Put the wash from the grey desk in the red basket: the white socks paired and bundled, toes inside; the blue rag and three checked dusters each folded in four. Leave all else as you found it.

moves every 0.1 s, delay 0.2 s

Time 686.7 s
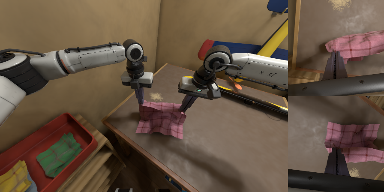C545 R548599326493599507403491525002e615535279 L497599339510599503596491474002e426534301 E500545

R508510531506501497500e495500505 L508510531507500499500
R504505518 L505505518
R502502505502500500500 L502501506502500500500
L500500500
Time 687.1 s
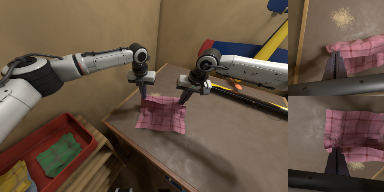C545 R552605340497599516403493525002e611536281 L501604354510599512596493474002e433536302 E500545

hold
hold
hold
hold
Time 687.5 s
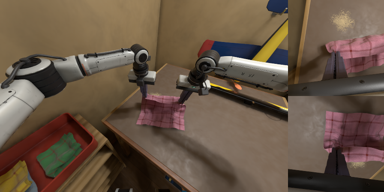C545 R552605340497599517403492524002e612536281 L501604354510599513596494474002e433536302 E500545

R498504489497498499500 L498504486498498501500
R497509478495497499500 L496510472496497503500e492500499
R497514474495497499500 L495514467495496503500e492502500
R498516475494496500500 L496516469495496503500e493504499
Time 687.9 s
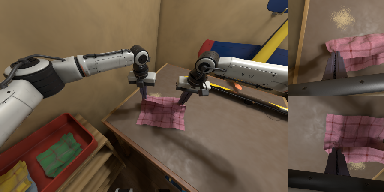C545 R552608334497599512403495522002e613537281 L500608346507599510597495477002e431537302 E500545

R498520477494496500500 L497520470495496502500
R498522479495496499500 L497521472495496502500
R498524481496497499500 L497523475496496502500
R498526482496497499500 L497526477497497503500
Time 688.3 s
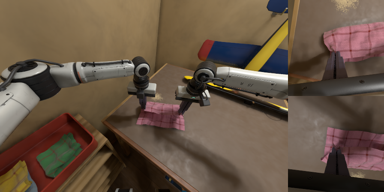C545 R551616324498600504401497516002e614540280 L498616333503600504599497484002e428540302 E500545

R499528485497497499500 L498529480497497503500
R499528489498497498500 L499528483497498502500
R499517493 L499517491
R500505498 L500505497
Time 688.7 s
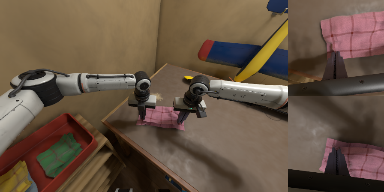C545 R550628318500600500401500512002e613545280 L498628325500600500599500487002e428546301 E500545

R501500500
L500500500
hold
R499500500 L500501500
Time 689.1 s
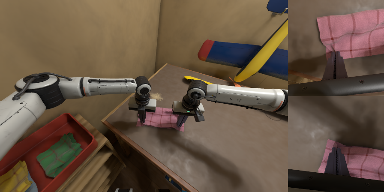C545 R550629318500600500401500512002e613545280 L498628325500600500599500487002e428547301 E500545

R499504499 L500504499
R500508497 L500508498e500499500
R500510497 L499510497e500501500
R500509497500500500510 L499509497500499500507
R501506497499500500507 L498506498
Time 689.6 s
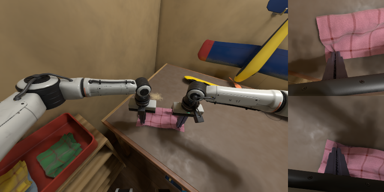C545 R550631317500600500401500513002e613546280 L498631324500600500599500487002e428547301 E500545

R504503498499500500514 L496503499500500501514
R505502499500500500500 L496501500
R505501499500500500517 L495501501500500500508
R505501499 L495501501
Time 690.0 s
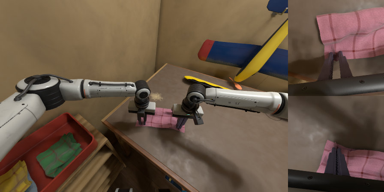C545 R551632317499600500401500513012e613547279 L496632323499600500599501488016e427547301 E500545

R505501500500500500508 L496501500500500500509
R505501500 L496501500
R505501500 L496501501
L497501501
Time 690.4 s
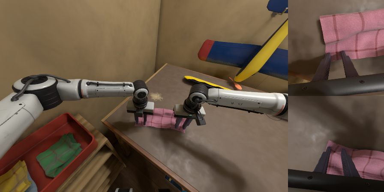C545 R553632316499600500401499512033e615547278 L495632323500600500599500488033e425547301 E500545

hold
hold
R501490500e500492501 L499489501
R502478501500500500503 L500477502500500500509
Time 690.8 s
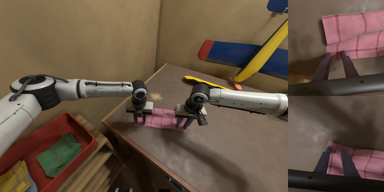C545 R553632316499600500401499512033e615547277 L494632324500600500599500488033e425547300 E500545

R506471501500501500500 L506472504
R512470499500503501506 L514473507501501500522
R526471496500507503500 L527475512
R538473492501509505500 L538479515502500500529
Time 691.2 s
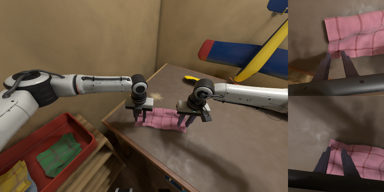C545 R556621316499600500401499514039e618541274 L497621326500600501599500487033e427542301 E500545

R543476491501510505500 L540488512503500500500e541492503
R544479491501510504500 L537496509503500500505
R545481491501509504500 L534502506503500499500
R546483490500509504500 L533504503503500499504
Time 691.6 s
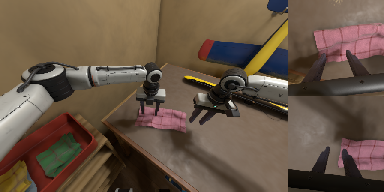C545 R574609312492600503405491529039e630538255 L513615331499600504599501487067e443539302 E500545

R542487491500509503500 L530505501
R534490494501507502500 L523505501
R519495497 L512503501
R506499499 L504501500501501499500
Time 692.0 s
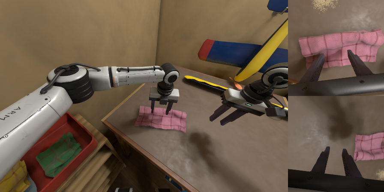C545 R591603309487599505409486540039e636537238 L525617331500600506599501487071e456541300 E500545

R500500500 L500500500
hold
L500501500
L500506500
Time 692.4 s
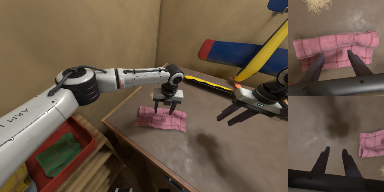C545 R594603308487599506410486541039e636537237 L527617332501600507599500487071e457541300 E500545

L500512500
L500517500
L500520501499501500500
R500500500500501500500 L500522501e506507498
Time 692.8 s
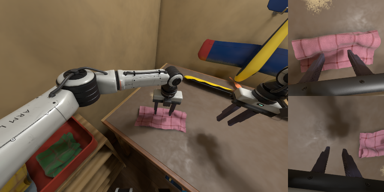C545 R594603308487599506410486541039e636537237 L527622332501600506599500487071e457544300 E500545

L501521500e507508498
L501518500
L500514500500501500500
L500507500
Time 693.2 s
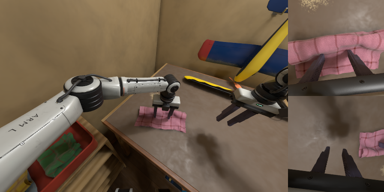C545 R594603308487599506410486542039e636537237 L527631332501600505599500486071e459549299 E500545

hold
L500504500500500501490
L500504500500500501490
L499504500500500500490
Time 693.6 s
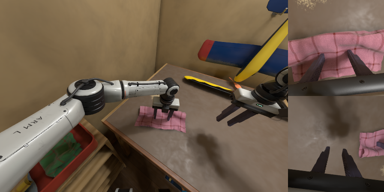C545 R594603308487599506410486542039e636537237 L527632332501600505599500485071e460550299 E500545

L499504500500500500493
hold
hold
L499504500500500501490
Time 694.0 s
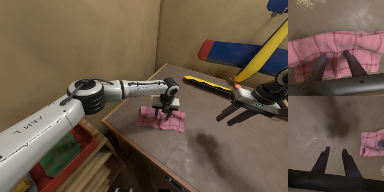C545 R594603308487599506410486542039e636537237 L527632332501600505599500485057e460550299 E500545

L499504500500500501490
L498504500500500500496
hold
hold
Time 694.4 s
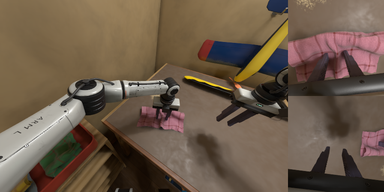C545 R594603308487599506410486542039e636537237 L528632332501600505599500485043e460550299 E500545

hold
L499504500500500501490
L498504500500500501490
L499504500500500500495
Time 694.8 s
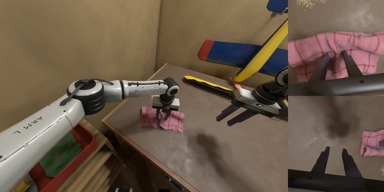C545 R594603308487599506410486542039e636537237 L527632332501600505599500485033e460550299 E500545

hold
L499504500500499501495
hold
L499504500500500500490
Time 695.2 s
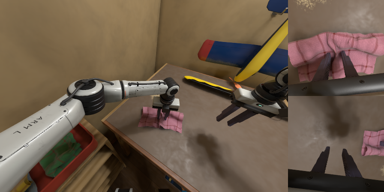C545 R594603308487599506410486542039e636537237 L527632332501600505599500485029e460550299 E500545

L499504500500500500490
L498504500500500501495
hold
hold
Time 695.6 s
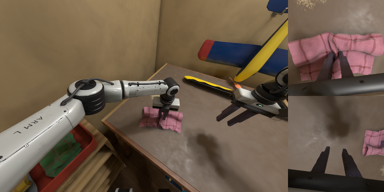C545 R594603308487599506410486542039e636537237 L528632332501600505599500485015e460550299 E500545

hold
L498504500500500500493
L498504500500500500493
hold
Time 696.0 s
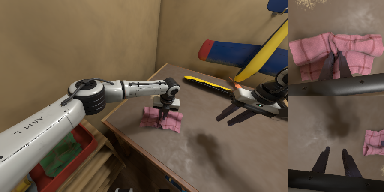C545 R594603308487599506410486542039e636537237 L527632332501600506599500485007e460550299 E500545

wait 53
L499492500
L499479500
L500466500500500500495
L499460500e495477503
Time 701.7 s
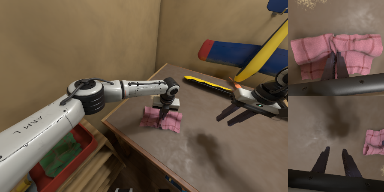C545 R594603308487599506410486542039e636537237 L527628332501600505599500485006e459547299 E500545

L499458500e498475503
L498458501e496477502
L493457500500498499500e490478503
L487456501501496498500e480477503
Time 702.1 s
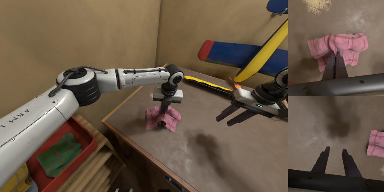C545 R594603308487599506410486542039e636537237 L527612332501600506599500485004e457537300 E500545

L482461502501494497500e475481503
L478468502501493496500e469483502
L474478502502492496500e464488501
L471487501503491496500
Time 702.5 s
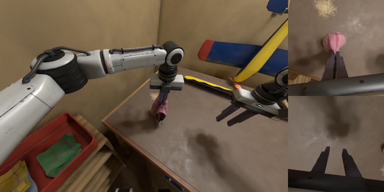C545 R594603308487599506410486542039e636537237 L519592333505600508600496493004e445528302 E500545

L465492502504490495500
L459494501504489495500
L454495501504488494500
L452495500505487494500
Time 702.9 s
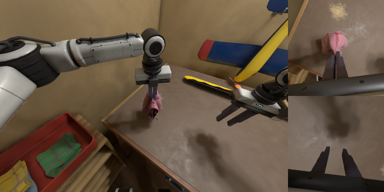C545 R594603308487599506410486542039e636537237 L504588333511598516599488508004e425527300 E500545

L450496500505486494500e445501479
L449497500505486494500e447501474
L449498500505486494500
L450499500504486494500
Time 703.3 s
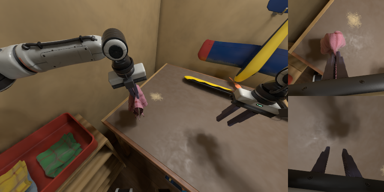C545 R594603308487599506410486542039e636537237 L482586334516595527593476527004e400528291 E500545

L452500500503487492500
L453500500503488491500
L453501499504488491500
L453501500504488490500e464508448
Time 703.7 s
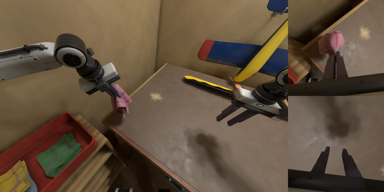C545 R594603308487599506410486542039e636537237 L460585333521591536583464543004e379533274 E500545

L453502499504489489500e469507444
L454503498505489489500e475506442
L455503496505490490500
L457503494505491490500
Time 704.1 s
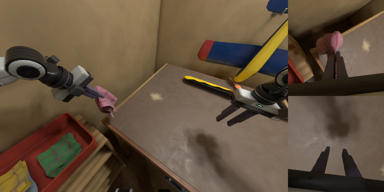C545 R594603308487599506410486542039e636537237 L439586333529584547567448553004e366536250 E500545

L458505492504491490500
L460507489504492490500
L462511487503494491500
L465514483502495492500
